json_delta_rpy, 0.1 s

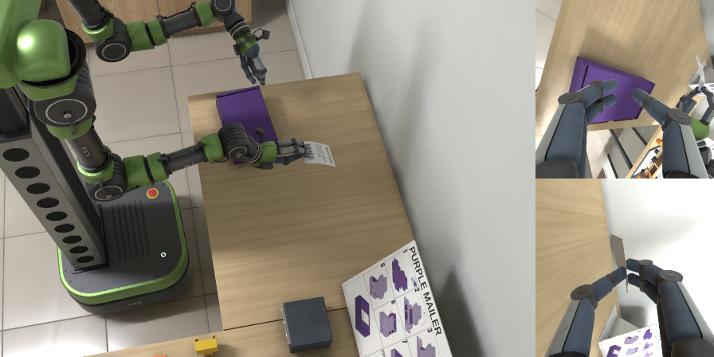R 627 -202 940, 96 -1 -28, 28 0 96, 0, tips 0 -4 145, 12 9 146, -12 9 146. L 569 86 936, 20 -49 -85, 31 -79 53, 20, tips 0 19 145, 12 -18 147, -12 -18 146. Base. Camera 285 -1038 2434, 13 46 -88, 97 -24 2

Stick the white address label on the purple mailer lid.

{"right": {"position": {"x": -9.6, "y": 23.5, "z": -0.6}, "rotation": {"roll": 0.0, "pitch": 0.0, "yaw": 0.4}}}
